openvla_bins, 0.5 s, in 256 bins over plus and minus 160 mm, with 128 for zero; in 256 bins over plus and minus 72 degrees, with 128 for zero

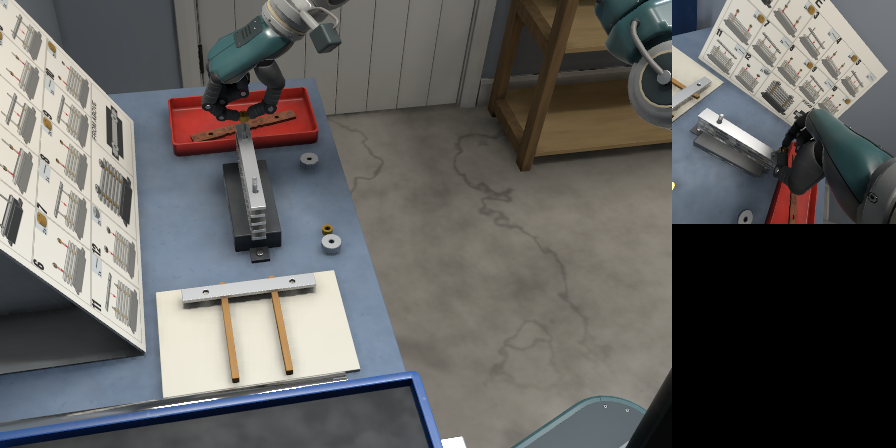R -120 -135 1057, -4 70 72, -98 12 -18, 3, tips 18 34 106, 18 58 108, 6 45 62, -10 42 56, -22 42 51. Camera 782, 5 -70 -72

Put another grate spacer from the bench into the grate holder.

128 132 130 128 128 128 0 128 128 128 128 128 128 128 128 128 128 128 128 128 128 128
